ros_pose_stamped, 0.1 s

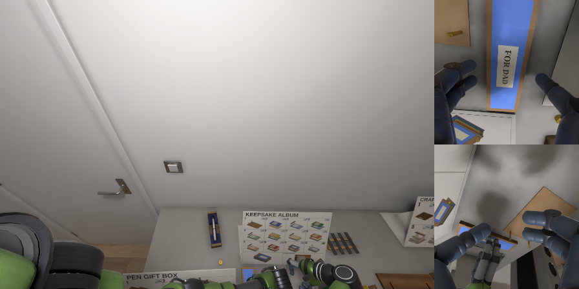R 326 -291 108, -13 22 -97, -68 -73 -7, 36, tips 0 -27 130, 12 26 130, -12 26 131. L 255 -111 48, 0 0 -100, -21 98 0, 77, tips 0 47 146, 12 -46 146, -12 -47 147. Base. Camera 114 15 1043, 72 15 -67, 20 -98 0
right_pose: {position: {x: 0.3261, y: -0.2911, z: 0.1080}, orientation: {x: -0.923, y: 0.362, z: 0.102, w: 0.078}}
right_gripper: {position: 0.0359}
right_thumb: {thumb_x: 0.0000, thumb_y: -0.0271, thumb_z: 0.1297}
right_index: {index_x: 0.0115, index_y: 0.0261, index_z: 0.1304}
right_middle: {middle_x: -0.0115, middle_y: 0.0258, middle_z: 0.1306}
left_pose: {position: {x: 0.2549, y: -0.1112, z: 0.0481}, orientation: {x: 0.107, y: -0.994, z: 0.000, w: 0.002}}
left_gripper: {position: 0.0768}
left_thumb: {thumb_x: 0.0000, thumb_y: 0.0474, thumb_z: 0.1457}
left_index: {index_x: 0.0115, index_y: -0.0464, index_z: 0.1464}
left_middle: {middle_x: -0.0115, middle_y: -0.0466, middle_z: 0.1470}
base: {forward: 0.0000, left: 0.0000, turn_left: 0.000}

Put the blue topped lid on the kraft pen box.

right_pose: {position: {x: 0.3263, y: -0.2913, z: 0.1079}, orientation: {x: -0.923, y: 0.362, z: 0.102, w: 0.078}}
right_gripper: {position: 0.0360}
right_thumb: {thumb_x: 0.0000, thumb_y: -0.0274, thumb_z: 0.1297}
right_index: {index_x: 0.0115, index_y: 0.0257, index_z: 0.1303}
right_middle: {middle_x: -0.0115, middle_y: 0.0258, middle_z: 0.1305}
left_pose: {position: {x: 0.2562, y: -0.1108, z: 0.0265}, orientation: {x: 0.107, y: -0.994, z: -0.004, w: -0.001}}
left_gripper: {position: 0.0722}
left_thumb: {thumb_x: 0.0000, thumb_y: 0.0447, thumb_z: 0.1457}
left_index: {index_x: 0.0115, index_y: -0.0441, index_z: 0.1464}
left_middle: {middle_x: -0.0115, middle_y: -0.0450, middle_z: 0.1470}
base: {forward: 0.0001, left: 0.0001, turn_left: 0.000}
